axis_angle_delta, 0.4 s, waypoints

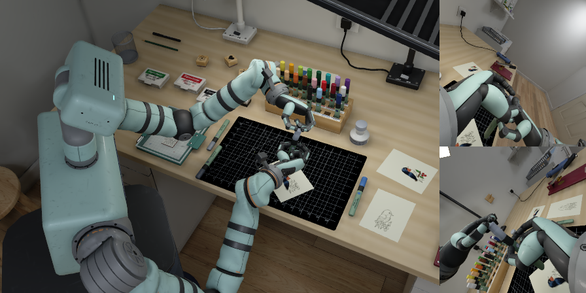R 570 63 199, 38 93 0, 89 -36 -26, 3, tips 12 28 90, 15 49 91, 5 38 53. L 575 44 254, -34 -92 -20, -93 29 22, 0, tips 15 -30 90, 15 -49 91, 6 -37 62. Camera 239 -738 1195, 11 65 -75, 96 -27 -10

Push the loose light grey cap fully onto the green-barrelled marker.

right position: 0.1 0.0 0.4; rotation: -0.63 -0.69 0.36 0.2; gripper: 0.0; thumb: 0.6 1.8 -1.0; index: 0.4 -1.8 -1.3; middle: 0.0 0.0 0.0
left position: -0.2 0.0 -0.8; rotation: 0.25 0.96 0.09 0.2; gripper: 0.1; thumb: -0.2 -0.1 0.1; index: -0.1 -0.2 0.2; middle: 0.0 0.0 0.0
